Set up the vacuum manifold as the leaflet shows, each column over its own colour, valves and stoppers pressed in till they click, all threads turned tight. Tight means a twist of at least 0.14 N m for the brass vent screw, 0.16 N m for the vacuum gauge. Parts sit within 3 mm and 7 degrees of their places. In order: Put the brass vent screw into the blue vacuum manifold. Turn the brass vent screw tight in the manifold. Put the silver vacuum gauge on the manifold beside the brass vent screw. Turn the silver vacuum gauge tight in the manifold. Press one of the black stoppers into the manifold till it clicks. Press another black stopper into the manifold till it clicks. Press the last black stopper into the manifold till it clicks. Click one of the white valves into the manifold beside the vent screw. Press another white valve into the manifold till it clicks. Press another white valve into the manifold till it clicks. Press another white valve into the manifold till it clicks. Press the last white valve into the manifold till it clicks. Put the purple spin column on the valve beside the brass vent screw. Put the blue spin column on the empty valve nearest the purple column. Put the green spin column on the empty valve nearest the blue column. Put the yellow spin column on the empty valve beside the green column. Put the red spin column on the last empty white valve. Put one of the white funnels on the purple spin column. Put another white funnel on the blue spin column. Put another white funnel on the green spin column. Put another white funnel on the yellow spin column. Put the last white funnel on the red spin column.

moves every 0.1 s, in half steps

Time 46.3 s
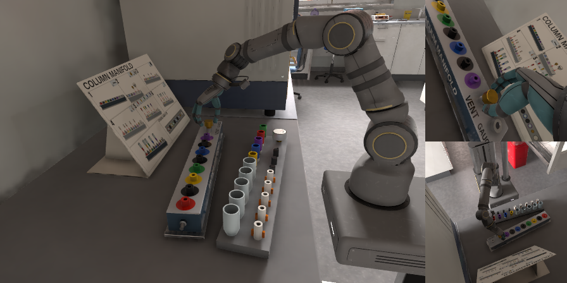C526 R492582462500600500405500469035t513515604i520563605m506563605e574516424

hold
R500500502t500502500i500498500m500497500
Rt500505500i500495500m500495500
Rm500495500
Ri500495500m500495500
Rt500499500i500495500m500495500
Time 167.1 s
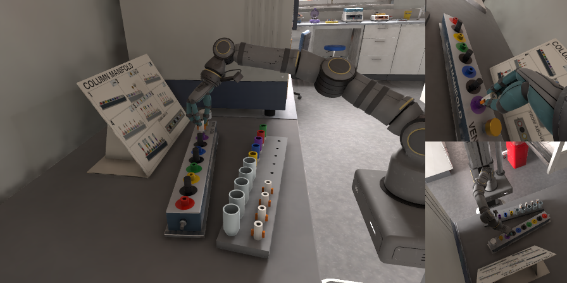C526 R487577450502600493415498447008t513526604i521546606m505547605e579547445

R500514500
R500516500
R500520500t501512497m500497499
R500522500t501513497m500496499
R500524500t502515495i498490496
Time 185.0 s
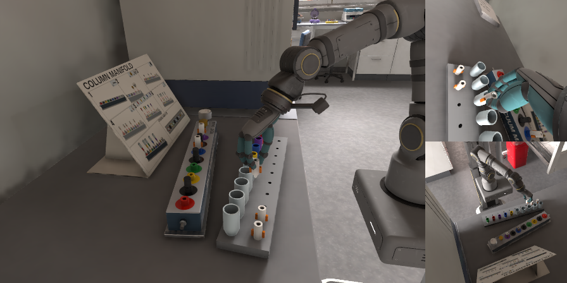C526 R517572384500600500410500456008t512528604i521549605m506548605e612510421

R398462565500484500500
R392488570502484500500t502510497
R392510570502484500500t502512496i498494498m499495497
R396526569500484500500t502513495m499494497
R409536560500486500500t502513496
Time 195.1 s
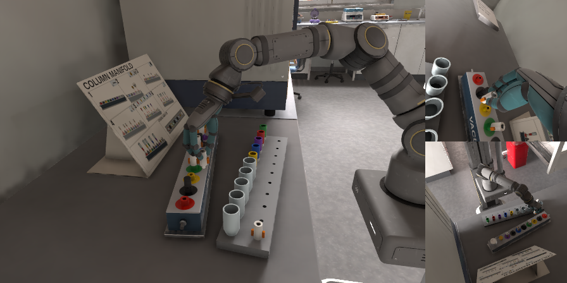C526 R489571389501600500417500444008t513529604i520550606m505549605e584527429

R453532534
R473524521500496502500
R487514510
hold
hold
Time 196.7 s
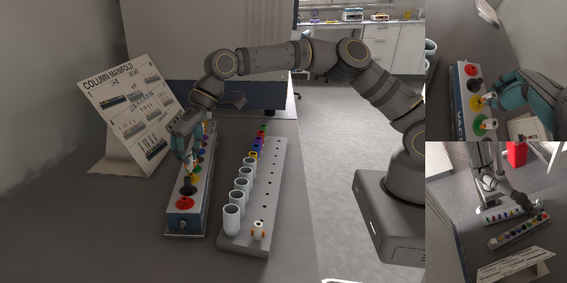C526 R483576394500600500419500442007t512529604i521549605m505548605e578533430

R501512504
R502514502
R500516502
R502518502
R500520502
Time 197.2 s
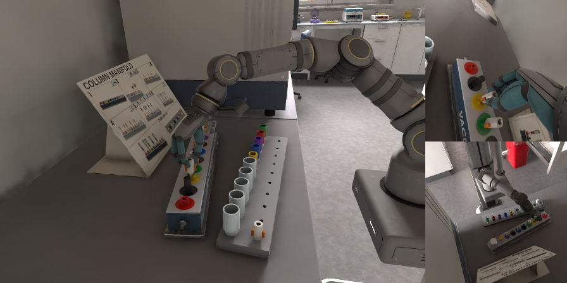C526 R483578394499600499416499445007t512529604i521549605m505548605e579532431

R500522502
R500526500
R502530500
R502534502500500498500
R502538502
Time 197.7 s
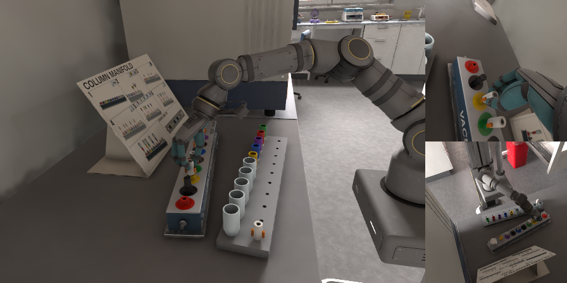C526 R483580394498600499416498446007t512529604i521548605m505548604e579532432

R502536502
R502540502
R502540502
R502536502
R502518502
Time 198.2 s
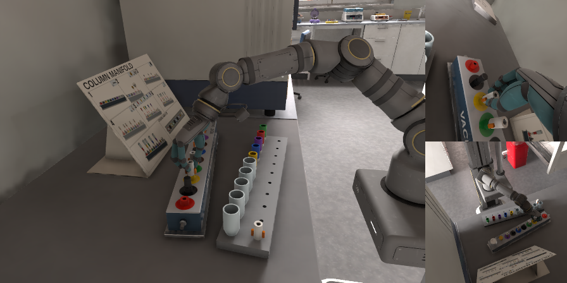C526 R483581394496600499416497446007t512527605i521547604m505547602e579532432

R502502502
R502498502
hold
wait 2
R500500502500500500500
hold
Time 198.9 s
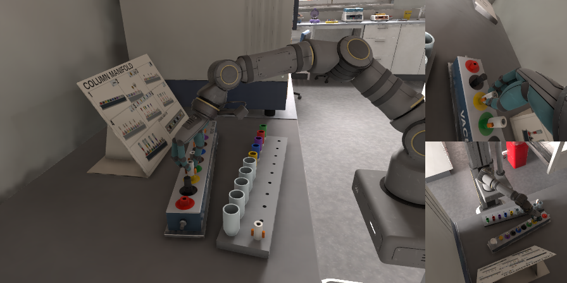C526 R483581394498600500416498446007t512528605i521548605m505548604e579532431

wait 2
Rt501508498i499496499m500496499
R502502502t500501500i500499500m500499500
Rt500499500i500501500m500501500
R502500502t500499500i500501500m500502500
R502488500t500498499i500502499m500503500
R504474497t500497499i500502499m500503500
R521464477500504498500t500493500i500508500m500508501
R542464455500506498500t500489500i499513500m500513500
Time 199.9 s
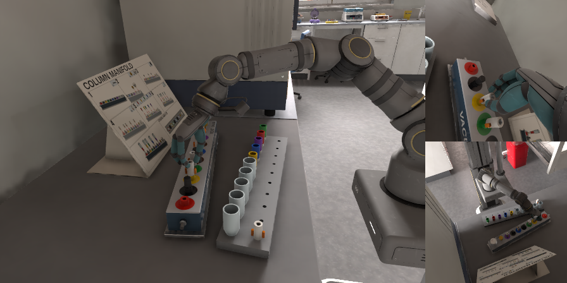C526 R483578394499600500416499446014t512525604i521551605m505551605e580531431

R566472428500508498500m501513500
R580484414500510500500i499507500m501508500
R587496405500512500500
R589506405500512498500
R589514405500512498500
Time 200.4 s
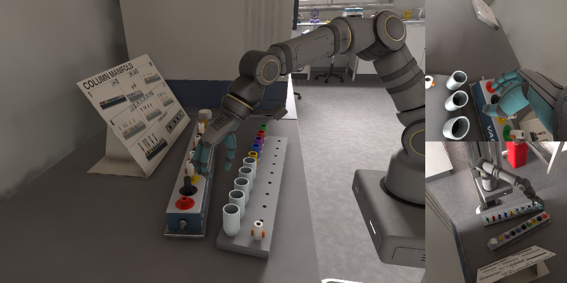C526 R500574375499600500412499453037t512515604i520564605m506565605e593518423

R587520407500512498500
R576528417500510498500
R561534434498508498500
R540534457498506500500e513492478
R524528475e503500492
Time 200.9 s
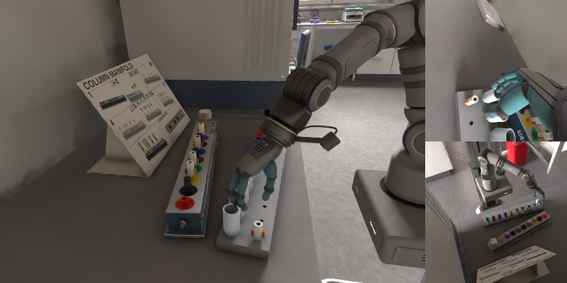C526 R516580358500600500409500460037t512515604i520564605m506565605e601512413

hold
R502508498
R500502502
hold
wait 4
R497500504
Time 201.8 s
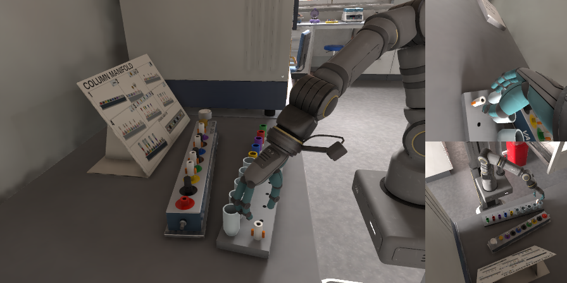C526 R517583357500600500408500460037t512515604i520564605m506565605e601512413

hold
hold
hold
R500516500t501503500i500498500m500497500
R500532500t501505500i500496500m500495500e483508508
R502544500i500496500e474512513
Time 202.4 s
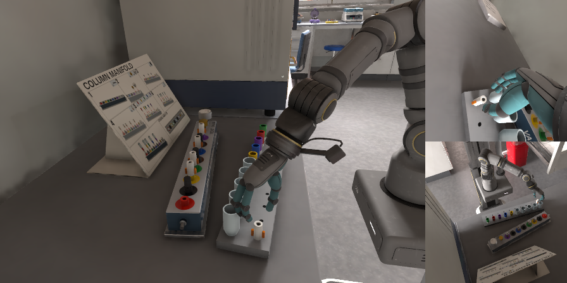C526 R517585357500600500408500460033t513517604i520562605m506563605e600513413

R500544502t500504500i500496500m500495500e474512515
R500536502500500500500t500504500i500496500m500495500e478510511
R500528502i500496500m500495500e483510508
Rt500503500i500496500m500495500e489508507
R500506500t500503500i500496500m500495500
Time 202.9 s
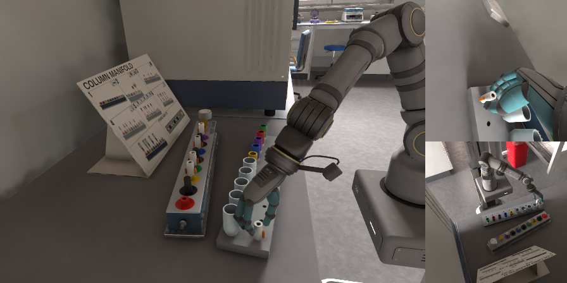C526 R517593357500600500408500460021t513522604i520556605m506555605e595515416

Rt500504500i500496500m500495500
Ri500496500m500495500
Rt500504500i500496500m500495500
Rt500504500i500496500m500495500
Rt500504500i500496500m500495500
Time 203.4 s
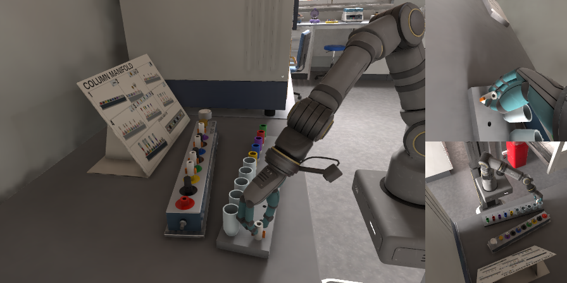C526 R517593357500600500408500460011t513526605i520551605m506549606e595515416

R500496502t500499500i500495500m500500499
R500484502t500504499i499499500m499498499
R500468502t500510497i499498499m499496498
R496440503t501514496i499497498m499494498
R489418507500498500500t501510497m500495498
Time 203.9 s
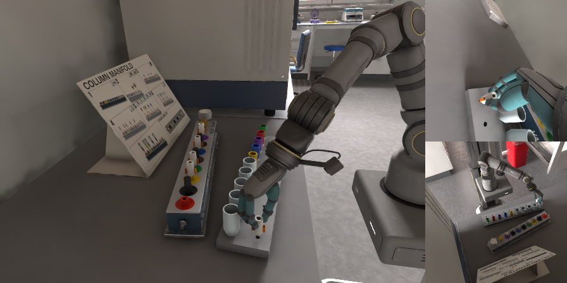C526 R517590357500600500408500460009t513527604i520550606m505547605e597514417

R470402514500494500500t501509497i499495498
R448398523500490500500m500494497
R419416535500486500500
R397444545500482500500
R384482549500480500500t500511497i499494498
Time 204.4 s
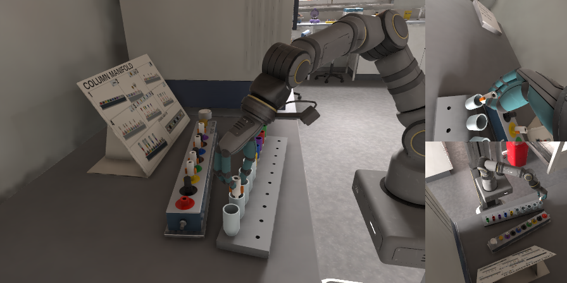C526 R504569362500600500412500453008t513527604i520550605m505547605e589520423

R382510549500480500500t500512496
R395528544500482500500t500514496i499493498m500493497
R414536537500484500500e428584496
R442536527e445574503
R463528517500494502500t501513496e463560507
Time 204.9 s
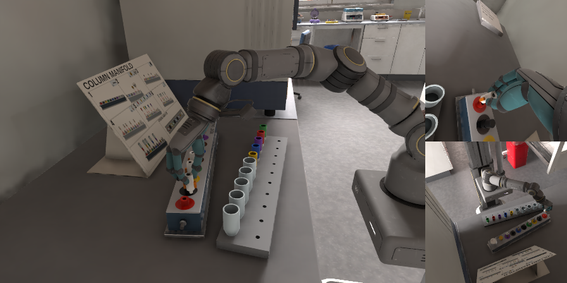C526 R483574371501600500419501441008t513528604i521549605m506547605e572538423

R483516510e481534508
hold
hold
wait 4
R502498500
hold
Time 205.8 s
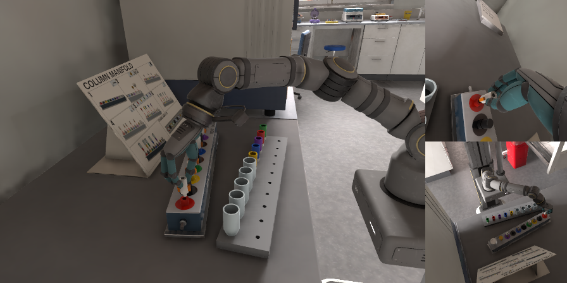C526 R481576372500600500420500441008t513528604i521549605m506547606e569542424

hold
hold
R500500502500502502500
R500502502501502504500
R499504504501502504500
R500506502501502504500
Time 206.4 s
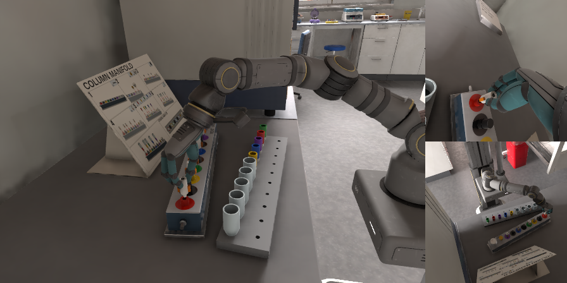C526 R481576372498600501419499441008t513528604i521549605m506547606e570542425

R500508502
R500512502
R500514502t502513496
R500516502
R502518502
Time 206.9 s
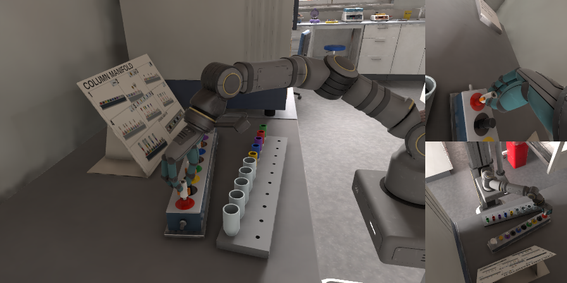C526 R481578372497600501419498442008t513528604i521549605m506547605e570542426

R502522500500500500500
R502526500
R502530502
R500534502
R502532502
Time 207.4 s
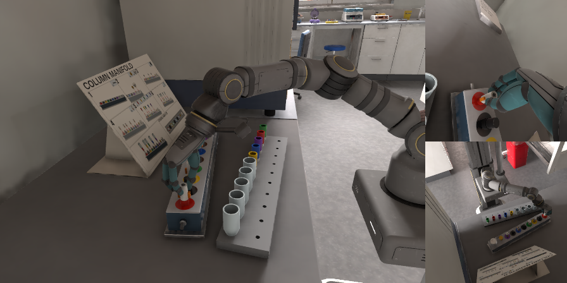C526 R481581372495600500419496442008t514527605i520549605m506547604e570542427

R502538502
R502542502
R502542502
R502538502
R502520502
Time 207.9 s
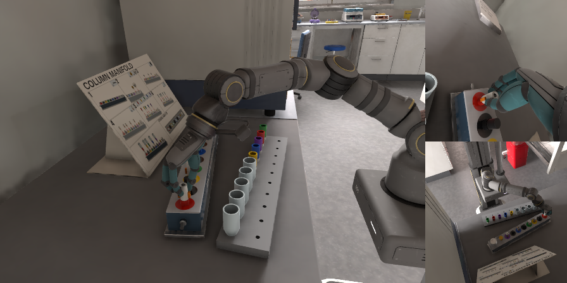C526 R480581372494600500419495442008t514526605i520547605m506546602e570542428

R502502502
R502498502
hold
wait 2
R500500502500500500500
hold
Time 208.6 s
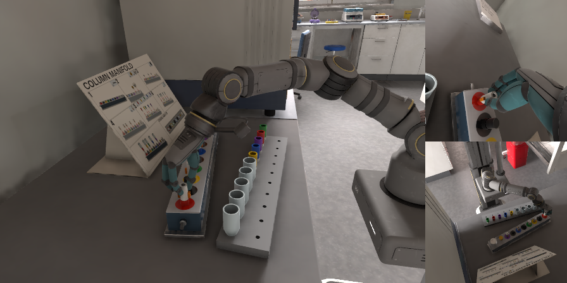C526 R480581372496600501419497442008t514527605i520548605m506546604e570542427

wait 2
R502502502t500509498i499497499m499496499
R502502502500500498500t500502500i500499500m500499500
Rt500499500i500501500m500501500
R502500502t500498500i500501500m500502500
R502488502t500498499i500502499m500503500
R505470505t500497500i500503500m500503501
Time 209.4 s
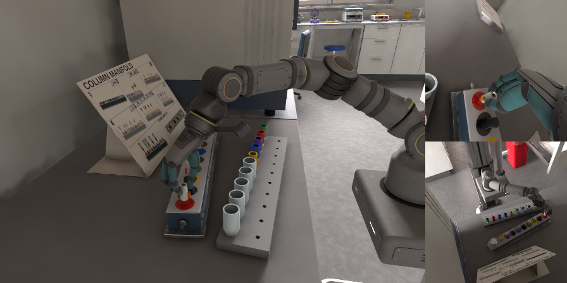C526 R481580372497600501419498442013t514524605i521551605m506549605e570542427

R515452522500504500500t500494500i500508500m500510501
R532442545500510500500t499489500i499513500m500517500
R551450573498516500500t499487500i499517500m500520500
R564464591498520498500t499491500i499511500m500512500
R571482602500522498500
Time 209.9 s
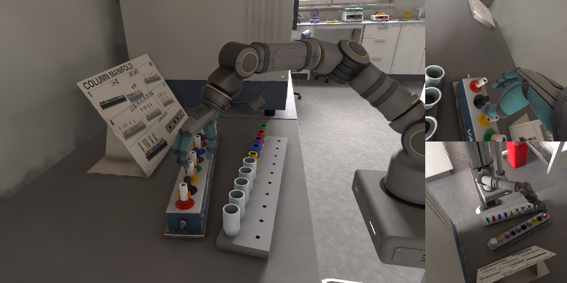C526 R488570383497600501414497449044t513512605i520568605m506568605e579535434

R574494607500522498500i500501500
R574504607500522498500
R576508607499522496500
R574514607499522496500e598490549
R574516607498522498500e599496544
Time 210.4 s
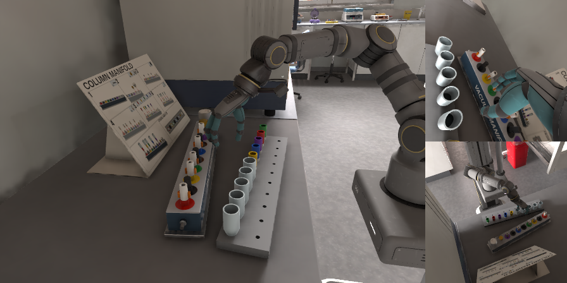C526 R506571408498600501406499465046t513510605i520569605m506569605e601528447

R574520607500522498500e598502539
R574524607500522498500
R573528605499522496500
R569532600498522498500
R561532589498518498500
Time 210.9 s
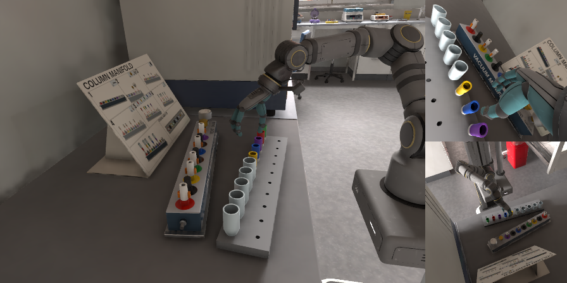C526 R521576428499600500402499480046t513510605i520569605m506569605e623529454

R551532573500516498500e561516510
R535530553
R522526531500506498500
R510516515
R503508504500502498500
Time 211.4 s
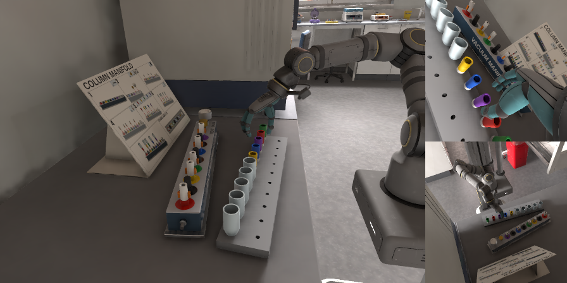C526 R529582439500600500401500487046t513510605i520569605m506569605e632532456

hold
hold
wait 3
R496500501
hold
hold
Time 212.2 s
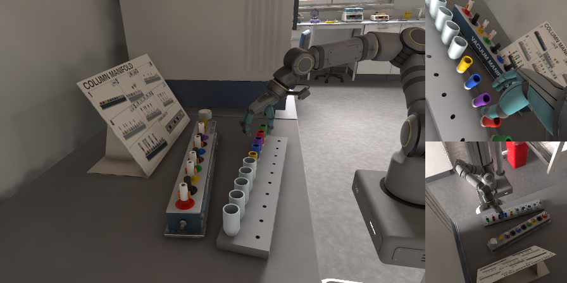C526 R528583439500600500401500488046t513510605i520569605m506569605e631531455

hold
hold
R500516500t500505500i500495500m500495500
R500532498
R500542498i500495500m500495500
R500544500t500505500i500495500m500495500
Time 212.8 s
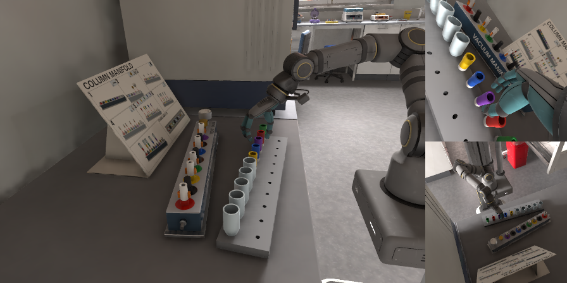C526 R528587439500600500401501488037t513514605i520564605m506564605e631531456

R500536500t500505500i500495500m500495500
R500526502t500505500i500495500m500495500
R500514500t500506500i500494500m500495500
R498506500t500506500i500494500m500495500
Rt500506500i500494500m500495500
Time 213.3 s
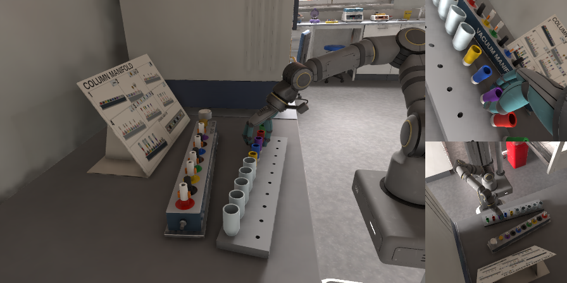C526 R529592439500600500401500488022t513522605i520556606m506557605e630532456

Rt500506500i500494500m500495500
Rt500506500i500494500m500495500
Rt500501499i500499499m500495500
Rt500506498i500497499m499499499
Rt501511497i499495498m499498498
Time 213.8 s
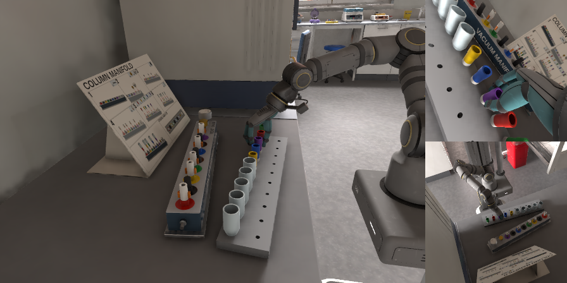C526 R528592439500600500401500488016t512524605i520552606m506552606e630532456

Rt502515496i499493498m499496498
R500498500t502512497i499494498m500496498
R500484500i499493498
R498470502
R485454504500498500500
